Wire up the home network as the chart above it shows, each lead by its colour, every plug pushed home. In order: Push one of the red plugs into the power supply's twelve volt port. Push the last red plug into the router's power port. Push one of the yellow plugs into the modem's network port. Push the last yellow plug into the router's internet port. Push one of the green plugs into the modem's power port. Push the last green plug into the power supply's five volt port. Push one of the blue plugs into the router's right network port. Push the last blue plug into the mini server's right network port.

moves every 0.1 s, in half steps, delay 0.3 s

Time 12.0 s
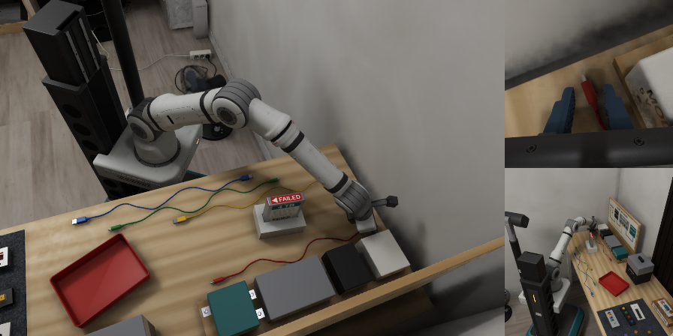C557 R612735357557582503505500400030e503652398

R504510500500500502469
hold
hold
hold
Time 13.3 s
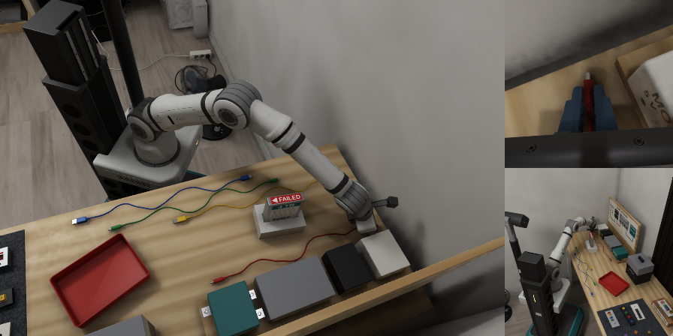C557 R612735358557582503504500400010e504653398

R505446532495526468500
R495452526491534470500
R485462518489540474500
R476476505489542484500
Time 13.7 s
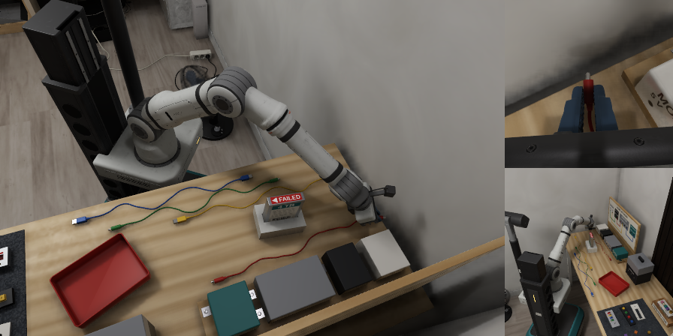C557 R614726362568573496495500400010e500647402

R468488497488542492500
R462494491488542498500
R448502484488548506500
R435504476488554512500
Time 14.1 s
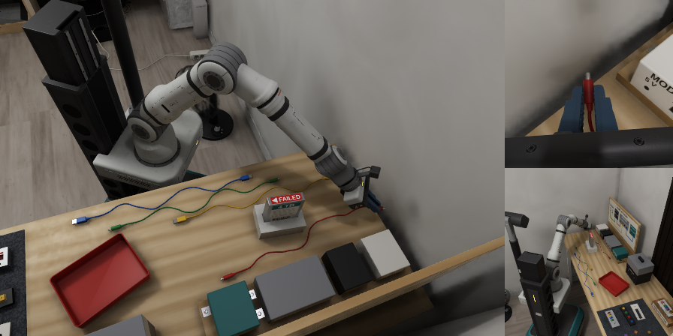C557 R611719365575560471467495406010e493638412

R425508471491556518500
R421508469495554522500
R419508467499554524500
R421508463505552524500
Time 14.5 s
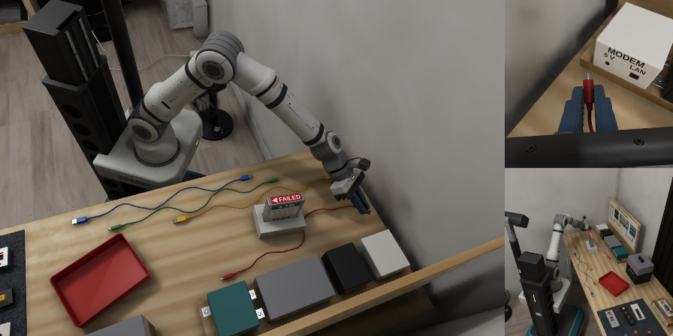C557 R600719361557558442437486423010e492635418

R425508458513548522500
R429510454521542519500
R443512458526532511500
R459512465524522505500
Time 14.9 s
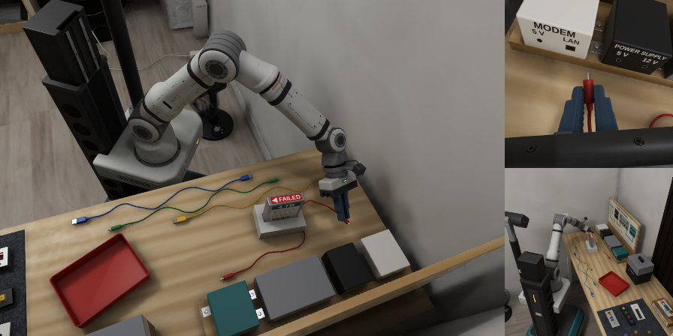C557 R583721354522566428417474450010e493636420

R475510473518514499500
R487506480510508496500
R496502490504502496500
hold
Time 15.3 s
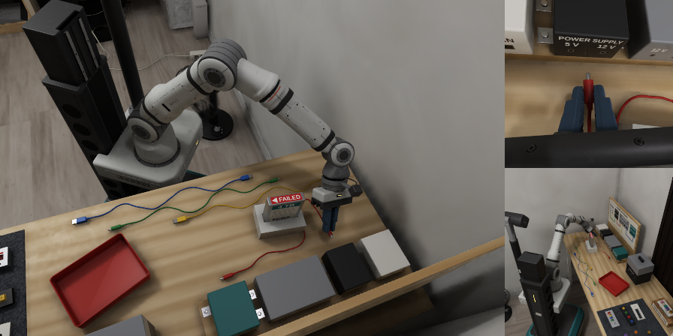C557 R573723346503578438410475464010e493637414

hold
R498500498500500500500
R496502494
R494504488
R495506484
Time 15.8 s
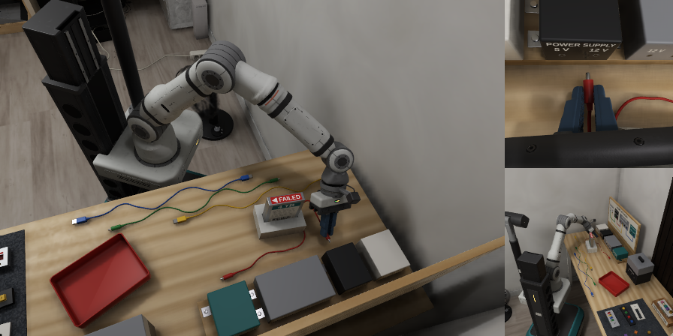C557 R572724344503580440409478465010e493637412

R495506482
R495506482
R497504484
R500502486
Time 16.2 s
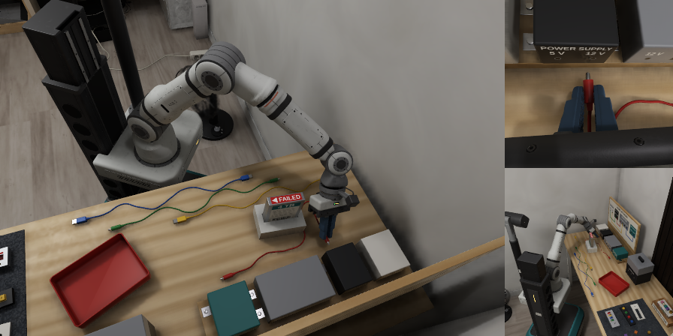C557 R571725342503580440409478465010e492637411

R502500488
R504498488
R502498490
R502500492
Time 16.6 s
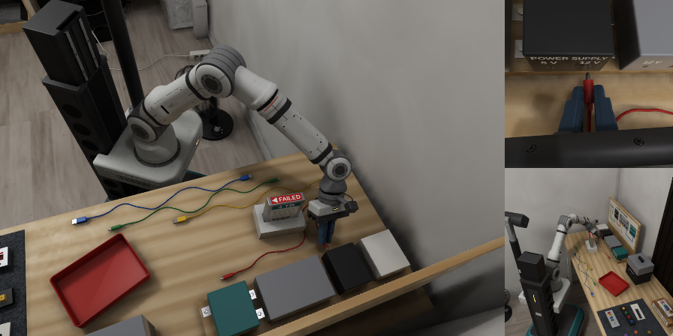C557 R570726339503580440409478465010e493638409

hold
hold
R500500498500500500500
hold
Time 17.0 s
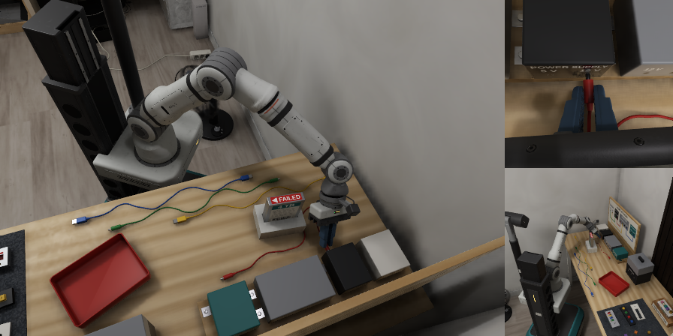C557 R571726337503580440409478465010e493639408

hold
R502500494
R502500488
R505498484496500498500
R505498482
R505498480494498498500
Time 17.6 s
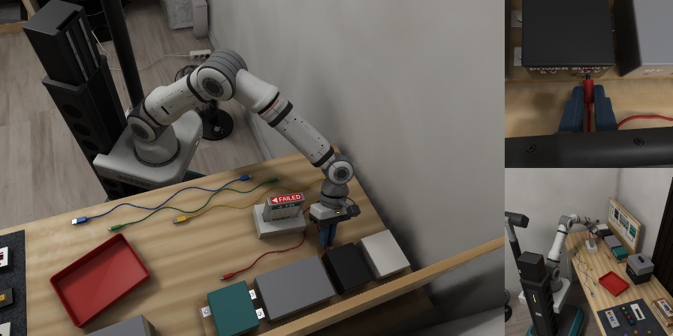C557 R571726336503580441409478465010e494639408

R505498480
hold
R505498482496500498500
R502498488
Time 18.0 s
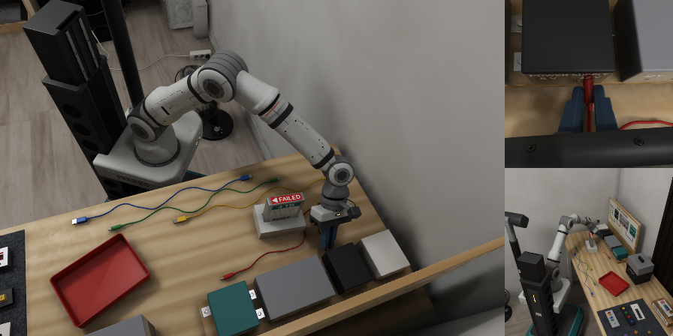C557 R571726335504580440409478465010e494640407

R502498492498500500500
R500498498500500500500
R500498502
R498498504500500500500
hold
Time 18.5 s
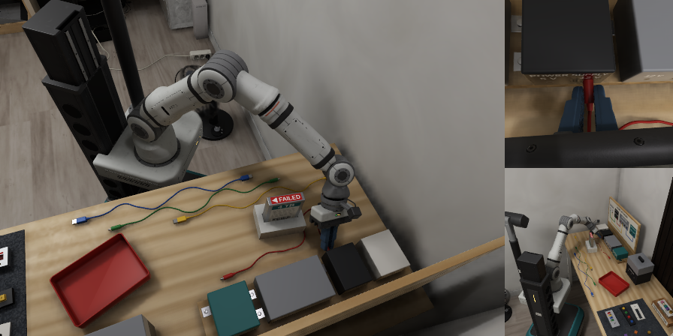C557 R571726335503580440409478465010e494640407

hold
R500500502500500500512
hold
hold
hold
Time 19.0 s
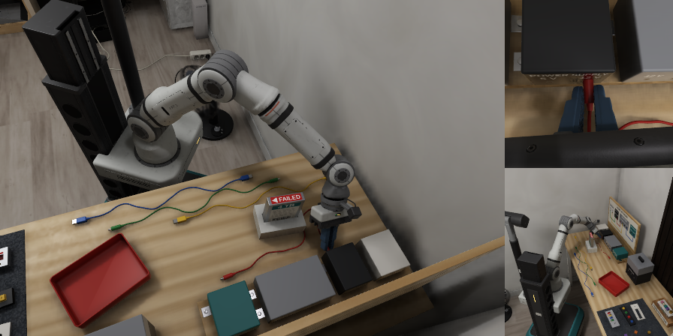C557 R571726335503580440409478465010e494640407

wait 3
R498494502
R498486504500498502500
R500470510498492506500
R500454512498486510500
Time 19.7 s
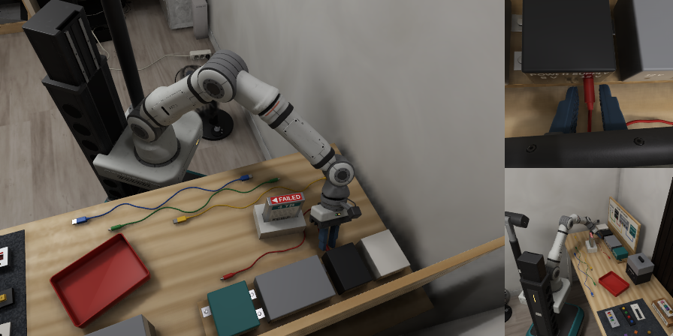C557 R571726335503580440409478465022e494640408

R498438510494474514500
R494428506489464516500
R488426498483456517500
R482426485479450515500
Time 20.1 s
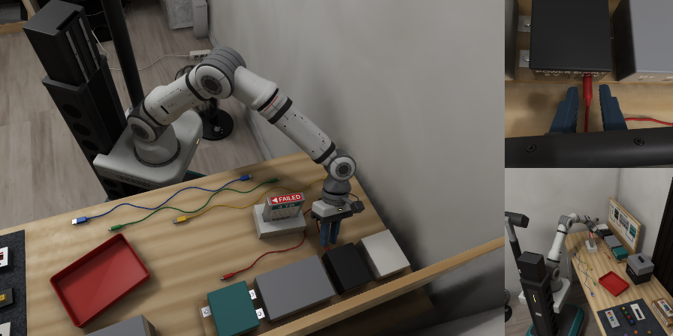C557 R571720337503580439412474461022e492638409

R475434475478448513500
R471442469476448513500
R465454467473448515500
R461464467473450517500
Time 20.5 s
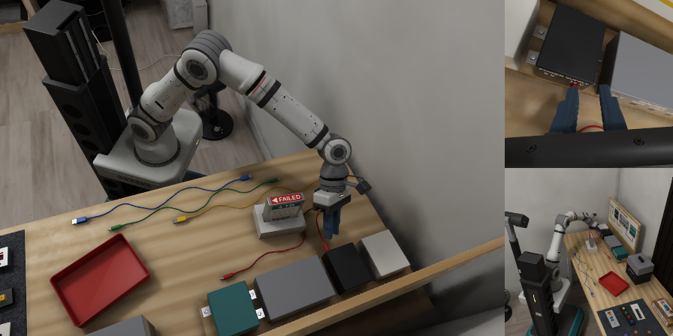C557 R569706336514573433431459441022e483630413

R457472469473450519500
R455478470473452521500
R453488474473452523500
R453494478473452523500
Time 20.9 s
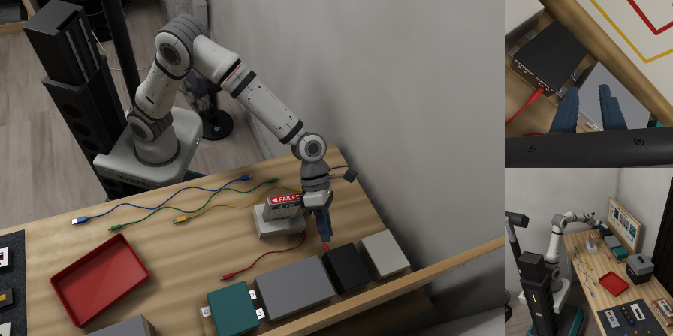C557 R562695330532563429461441429022e469624415

R455500482475454525500
R454506486475454527500
R456512491477454529500
R456514493477454529500
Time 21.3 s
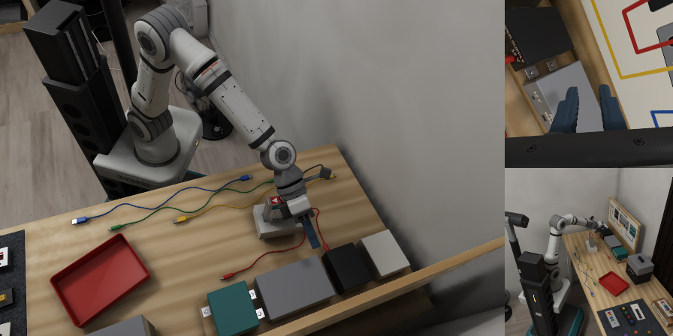C557 R553693325547556432497424435022e459620417

R458516497477454529500
R458520499477454531500
R460522501479456531500
R462524503479456531500
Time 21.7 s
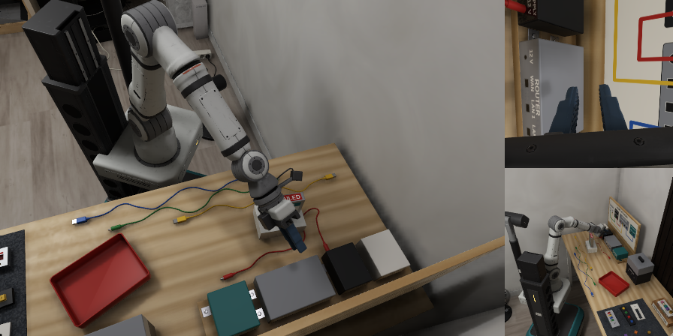C557 R543694323558555440532417454022e453619417

R464524505479454531500
R466524505481454531500
R466526505481454531500
R468526505481454531500
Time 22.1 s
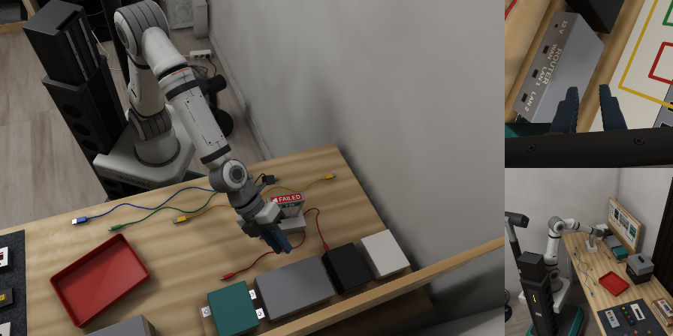C557 R535699323563560451561422483022e449618417

R468524505481454531500
R470522505483454533500
R470524503483452533500
R470524501483452531500
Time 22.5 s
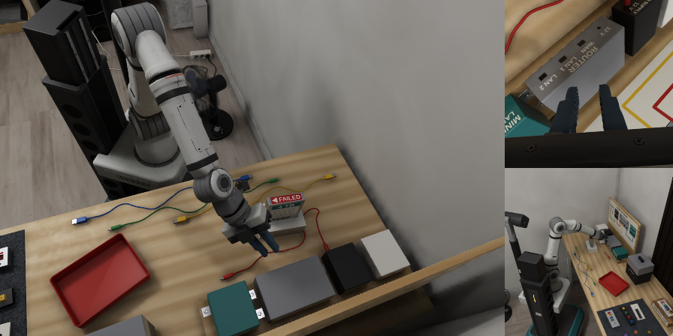C557 R528704324563568463577438517022e448618415

R472522499485452532500
R472520499485452532500
R472520495485452532500
R472520495487452534500
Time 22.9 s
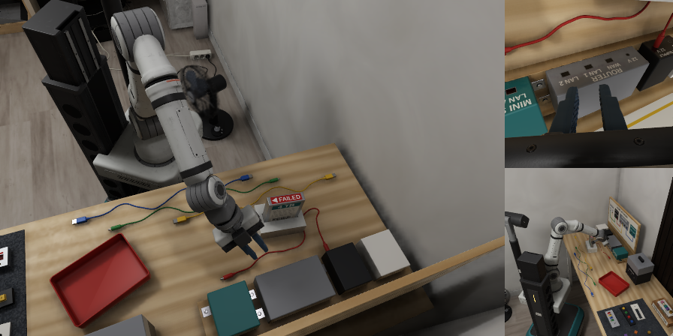C557 R521709325557578474577460551022e448619412

R476518493487452534500
R476516491489452534500
R476516489489452534500
R478516489491452534500
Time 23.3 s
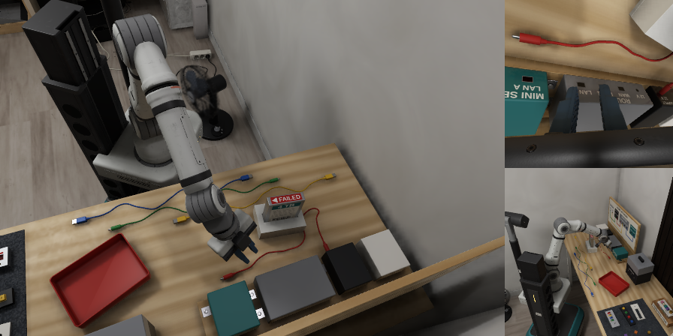C557 R515713324545588484560483578022e450621407

R482516489493452534500
R484514487493454534500
R486514486495454536500
R486512486495454536500
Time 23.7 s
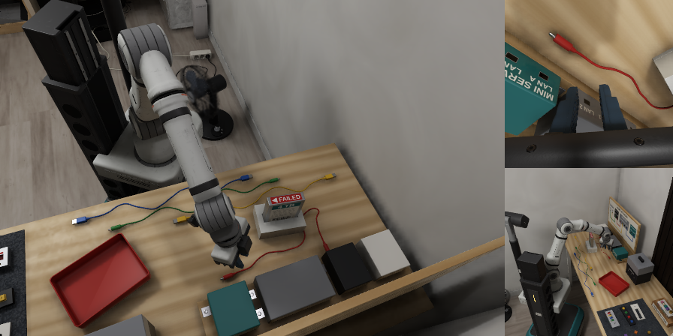C557 R510717322528596490531501595022e453623403

R490514486499454538500
R492512488501456538500
R494512490501460534500
R496510492501468530500
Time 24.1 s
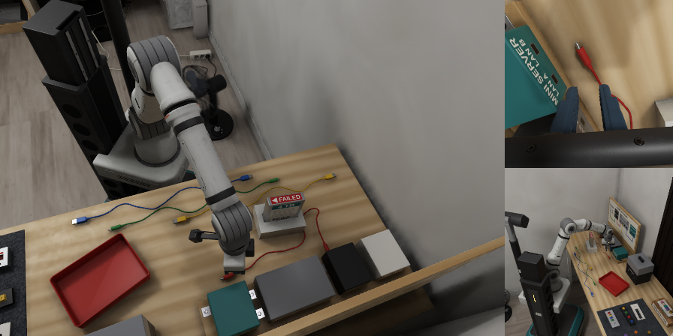C557 R507719319506599492496509600022e459626397

R498508496501478522500
R502506496502486514500
R500502498500492506500
hold
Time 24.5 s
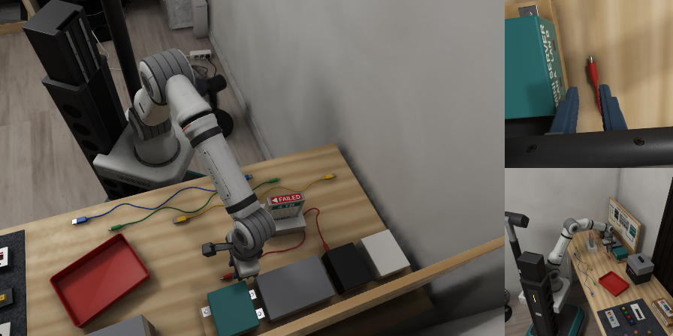C557 R505722317484598491466503594022e465630393

R500500500500500500500
hold
hold
R496506502
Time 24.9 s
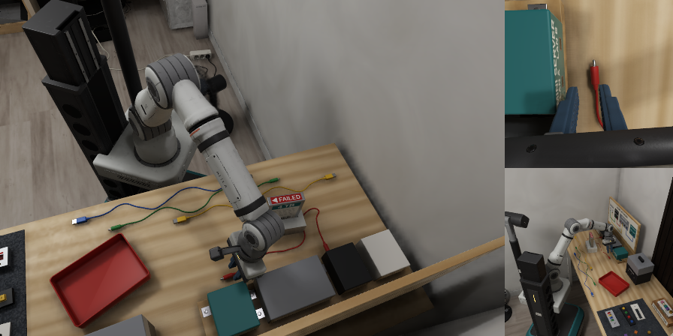C557 R506722316478597490460500592022e468632392

R494514502
R490526502
R488536504
R486542504
R488540502
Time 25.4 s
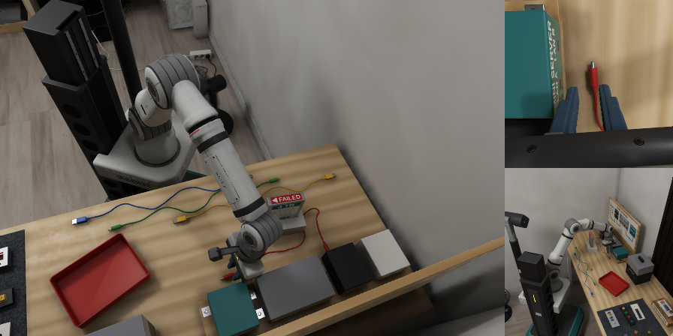C557 R505724317478597490460500592022e467632392

R490534500
R494526500
R496518500
R498512500
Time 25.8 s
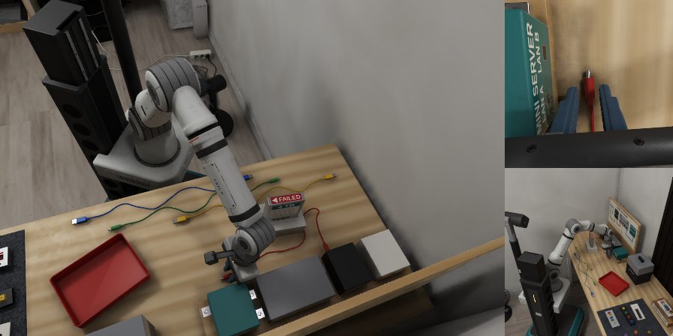C557 R502733317478597490460500592022e468633390

hold
hold
R500502500500502500477
hold
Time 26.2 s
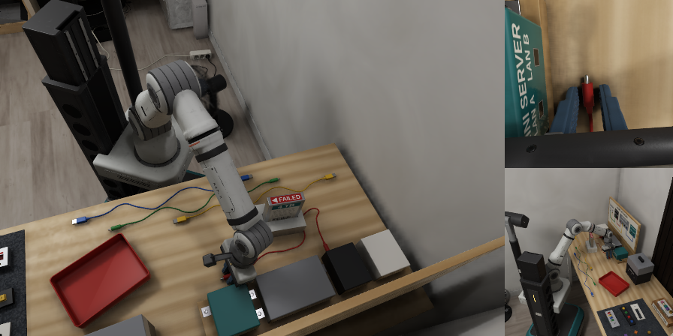C557 R502736317478597490460500592022e468633389

hold
hold
hold
hold
hold
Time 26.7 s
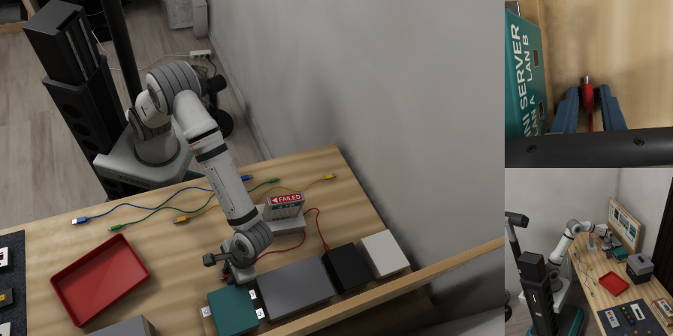C557 R502736317478597490461500592022e468633389

hold
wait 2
R500494500500498502500
R500486502498496502500
R502476504496488506500
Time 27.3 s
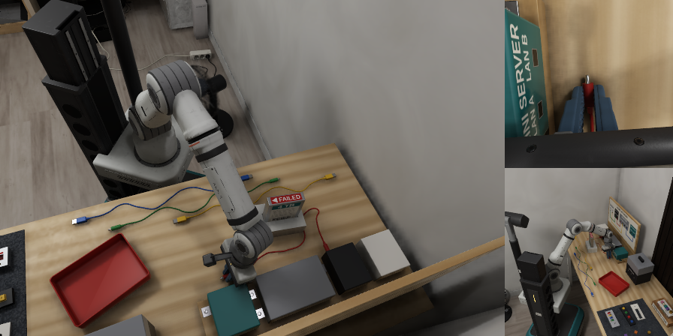C557 R502736317478597491461500592010e468634389

R506466504492478510500
R518456507488466514500
R528448509485458516500
R540442511483452515500
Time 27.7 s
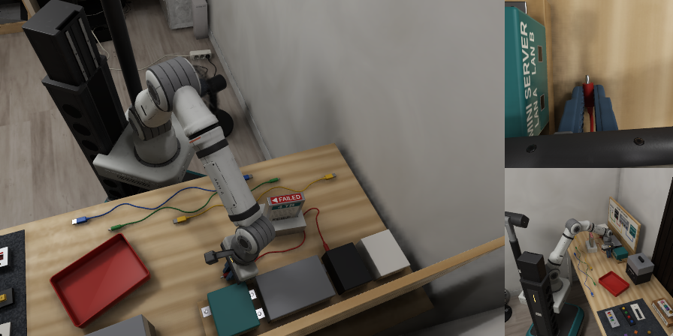C557 R502733318476596487455501589010e468633390

R550440516484446511500
R561438520484444507500
R567438520484444505500
R573442518486442506500
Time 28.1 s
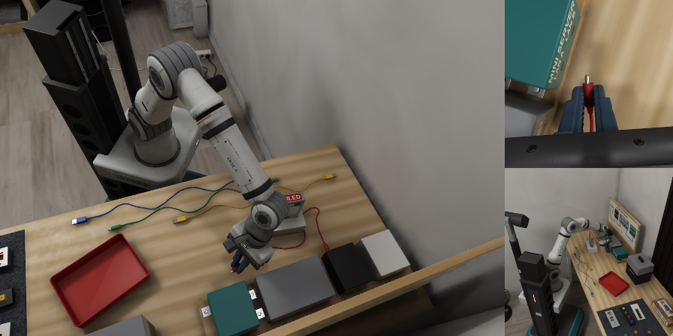C557 R508722319473591469430503571010e468629398

R577448523488442504500
R583458527490442502500
R585468531490440502500
R585480539492440504500
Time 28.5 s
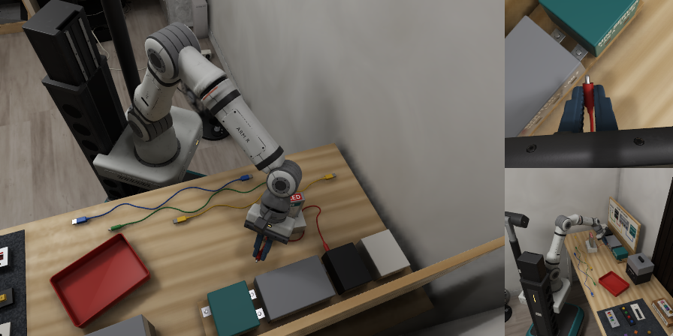C557 R523710323486586451407505536010e466625408

R579494545494444506500
R567510544496450506500
R553518540498458504500
R535518529500470502500
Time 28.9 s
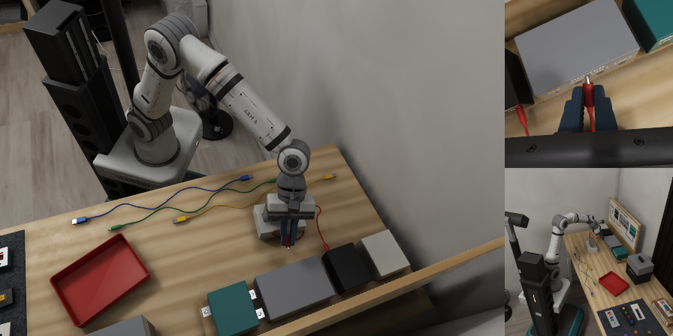C557 R540704331506582444400503494010e466623414

R519516517500482502500
R508510506500490500500
hold
hold
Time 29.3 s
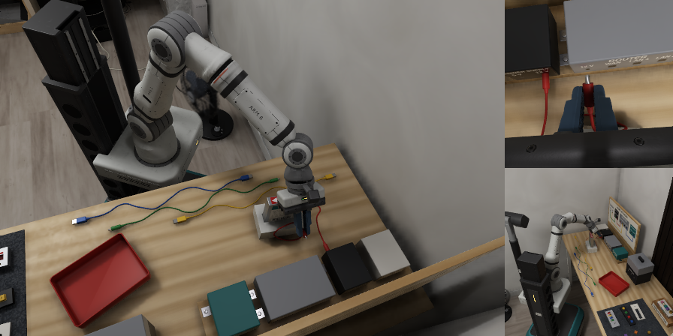C557 R550707338518582446405500468010e467623415

hold
R498500496504504504500
R498500494512506508500
R500504488522510513500
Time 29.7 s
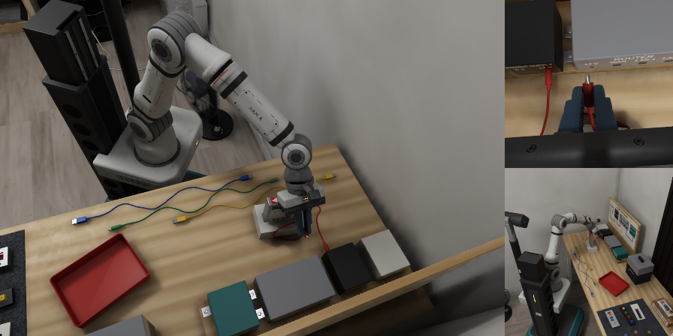C557 R551708338520582446406500465010e467623415

R498508486531512517500
R498522490541508517500
R498536496548504516500
R498552496542500511500
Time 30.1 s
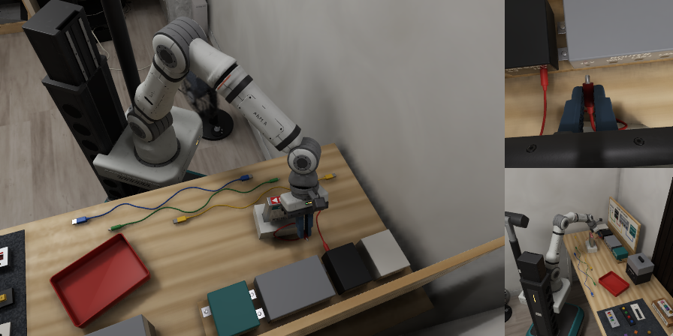C557 R550708337514587452405498469010e470625413

R500562492528496505500
R502560488508494496500
R505552484494494492500
R506534486486494492500
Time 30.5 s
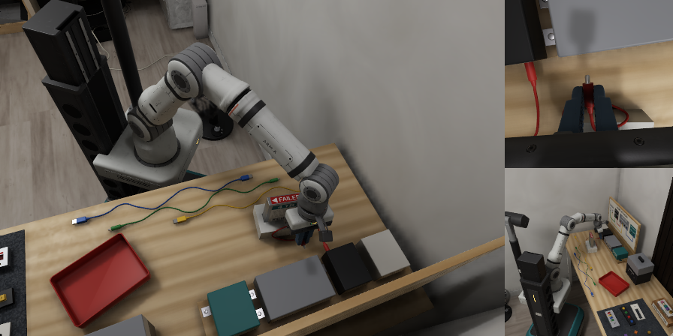C557 R550717335501599483404496471010e479632402

R506518490486494494500
R502504496
hold
hold
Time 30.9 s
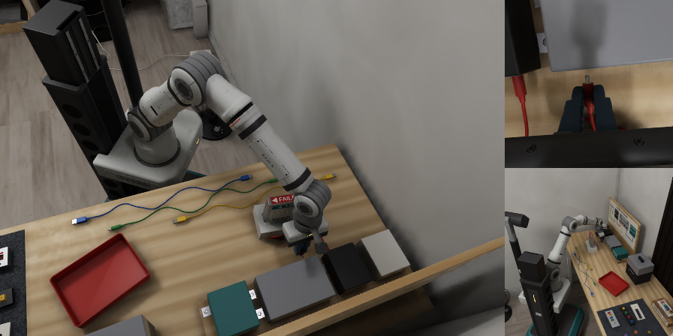C557 R551726332507598480406500467010e481635399

hold
R500500500
R500500498
R502500494
R504500490
R504500490
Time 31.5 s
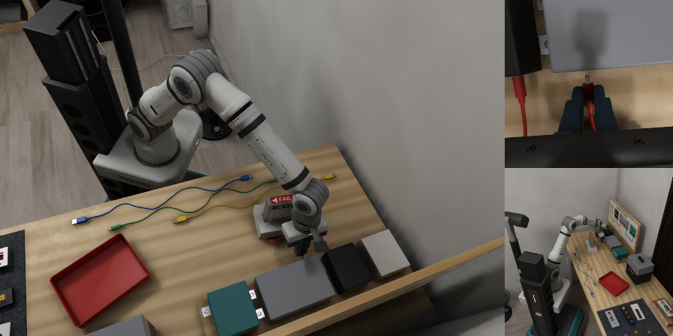C557 R551727332508597478406500466010e480634399

R502498492
R502498494
R502500494
R502500492
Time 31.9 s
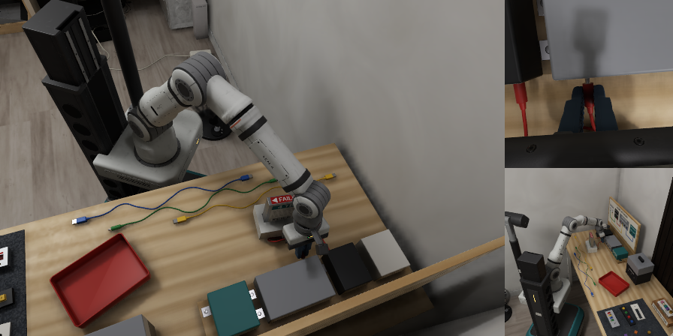C557 R552727330508597478406500466010e481635398

hold
hold
R500500496
R498500498
